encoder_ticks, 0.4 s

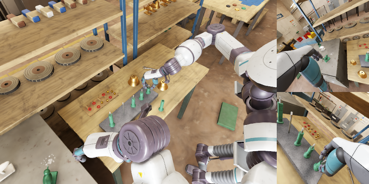R joints 101 67 -87 133 -141 73 -105, 620 -230 101, 5 -1 -100, 100 -2 5, 19, tips 20 36 153, 34 75 154, 8 77 154. L joints 107 75 -44 123 75 -102 54, 594 398 437, 0 -1 -100, -97 -24 0, 119, tips 21 14 152, 30 -130 154, 6 -130 154. Torso joints 437. Base. Camera 445 544 992, 20 -61 -77, -94 -34 3
3200,2807,1059,3562,441,2875,854,19,20,36,153,34,75,154,8,77,154,3270,2899,1548,3448,2904,886,2659,119,21,14,152,30,-130,154,6,-130,154,437,0,0,2048

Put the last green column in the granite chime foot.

3241,2830,1094,3600,534,2866,763,40,21,28,153,34,87,154,9,88,154,3270,2898,1548,3448,2904,886,2659,119,21,14,152,30,-130,154,6,-130,154,437,0,0,2048
